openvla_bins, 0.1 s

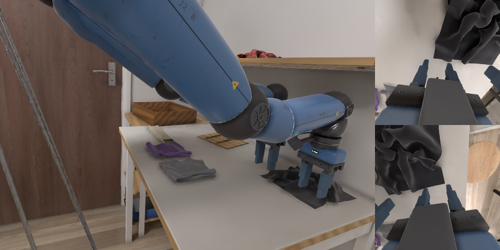R 337 169 588, -6 96 29, 42 28 -86, 44. L 258 126 724, -5 97 25, 43 24 -87, 44. Base. Camera 336, 8 -96 -25

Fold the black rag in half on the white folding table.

128 129 128 128 128 128 119 128 129 128 128 128 128 120 128 128 128
